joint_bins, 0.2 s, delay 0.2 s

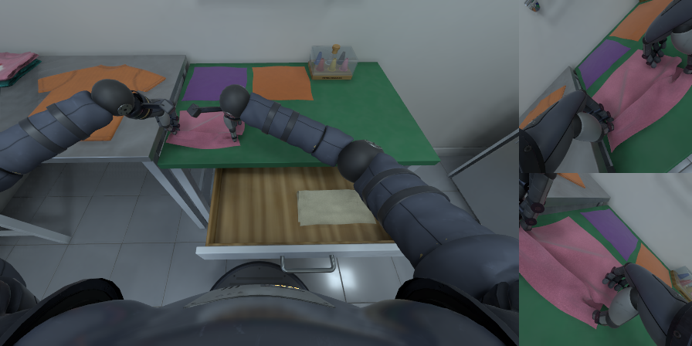R joints 63 2 -69 78 28 -81 56, 601 90 782, 0 0 -100, 98 18 0, 54, tips 15 12 124, 21 82 126, 4 81 125, -12 82 121, -28 84 109. L joints 63 60 -66 106 54 -62 39, 579 276 812, 2 0 -100, -99 16 -2, 0, tips 17 -39 124, 22 -51 126, 5 -45 124, -12 -47 122, -27 -49 110. Torso joints 567. Base. Head 0 57. Camera 120 0 1265, 54 0 -84, 0 -100 0

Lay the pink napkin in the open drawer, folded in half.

128 128 128 128 128 128 128 144 128 128 128 128 128 128 128 128 128 128 128 128 128 128 128 128 128 128 128 128 128 128 1 128 128 128 128 128 128 128 128 128 128 128 128 128 128 128 128 128 128 128 128 128
